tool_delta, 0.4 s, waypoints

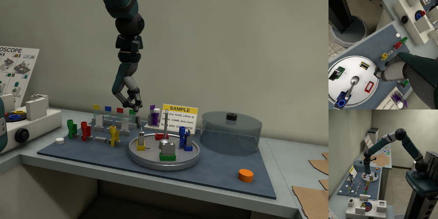R -62 182 680, 61 79 -1, -79 61 7, 0, tips 36 53 116, 20 42 64, 4 44 116. Base. Camera 313, 2 26 97, 100 -7 0

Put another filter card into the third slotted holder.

R435568475499513512500t500500500i500500500m501500500 B500500500
